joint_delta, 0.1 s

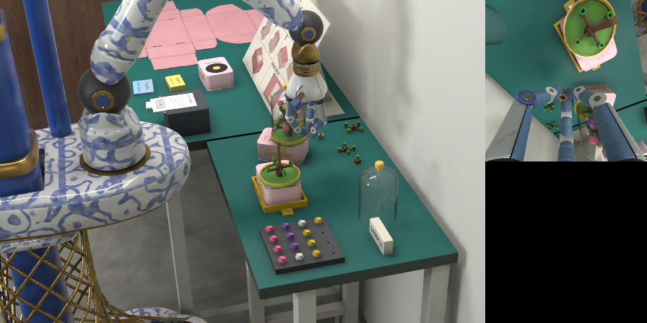R joints 6 25 1 107 0 48 -126, 498 -39 133, 0 1 -100, -51 86 1, 7, tips 0 -15 147, 6 4 146, -10 6 147. Torso joints 524. Base. Camera 89 -1597 1053, 14 84 -53, 98 -19 -5

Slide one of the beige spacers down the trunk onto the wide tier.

R540430492560502517462493t500504498i498499499m503495498
